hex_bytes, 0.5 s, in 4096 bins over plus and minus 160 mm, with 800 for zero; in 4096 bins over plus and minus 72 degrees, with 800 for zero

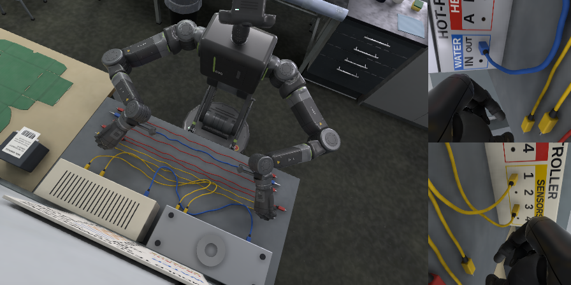R -349 898 396, -67 71 24, -33 0 -94, 8, tips 15 31 124, 16 64 126, 6 44 74, -10 40 66, -21 39 59. L 325 901 119, 64 71 -31, 44 0 90, 8, tips 15 -31 125, 15 -64 126, 6 -43 74, -10 -40 66, -21 -39 59. Base. Camera 951, 11 90 41, 99 -12 0

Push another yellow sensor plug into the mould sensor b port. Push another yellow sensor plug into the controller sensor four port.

87480286F80780A815EA880080080080080080080080080080080080080080080087480B86A7E58017EBEAD800800800800800800800800800800800800800800800800800800
